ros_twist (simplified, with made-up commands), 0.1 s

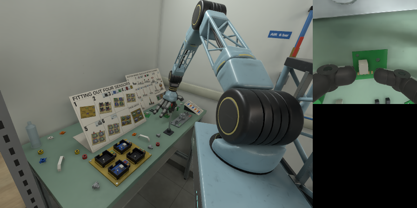R 297 -679 25, 6 10 -99, 55 82 11, 24, tips 0 -24 158, 30 122 159, 0 23 160, -30 124 158. Base. Camera 250 362 584, 12 -89 -43, -98 -17 8

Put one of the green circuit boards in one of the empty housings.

twist: {linear: {x: -0.002, y: -0.004, z: -0.008}, angular: {x: 0.00, y: 0.00, z: 0.00}}
gripper: {position: 0.024}
thumb: {thumb_x: 0.000, thumb_y: 0.000, thumb_z: 0.000}
index: {index_x: 0.000, index_y: 0.000, index_z: 0.000}
middle: {middle_x: 0.000, middle_y: 0.000, middle_z: 0.000}
ring: {ring_x: 0.000, ring_y: 0.000, ring_z: 0.000}
cmd_vel: {linear: {x: 0.000, y: 0.000}, angular: {z: 0.00}}
